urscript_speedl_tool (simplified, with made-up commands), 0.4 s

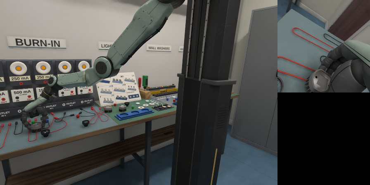R -567 396 805, 0 100 1, -95 0 -32, 45, tips 20 24 149, 31 87 150, 8 87 150, -13 49 72. Base. Camera 1233, 0 24 97, 100 -2 0

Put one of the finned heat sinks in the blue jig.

speedl(in_tool([-0.002, -0.033, -0.046, 0.00, 0.00, 0.13]), a=5)
rq_move(189)
set_thumb([0.000, 0.000, 0.000])
set_index([0.000, 0.000, 0.000])
set_middle([0.000, 0.000, 0.000])
set_ring([0.000, 0.004, -0.010])
set_base([0.000, 0.000, 0.000])
